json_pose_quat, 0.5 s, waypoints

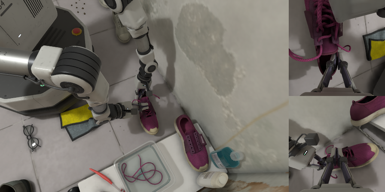R 596 -61 147, 67 59 -46, 42 -81 -41, 2. L 543 6 70, -6 -39 -92, -85 -45 25, 3. Camera 648 -359 947, -8 40 -91, 95 32 5
{"right": {"position": [0.596, -0.061, 0.147], "rotation": [0.295, -0.848, -0.101, -0.428], "gripper": 0.002}, "left": {"position": [0.543, 0.006, 0.070], "rotation": [0.188, 0.850, -0.487, 0.071], "gripper": 0.003}}

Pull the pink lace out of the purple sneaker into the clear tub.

{"right": {"position": [0.600, -0.064, 0.156], "rotation": [0.295, -0.849, -0.100, -0.427], "gripper": 0.000}, "left": {"position": [0.539, 0.007, 0.063], "rotation": [0.190, 0.850, -0.486, 0.068], "gripper": 0.000}}
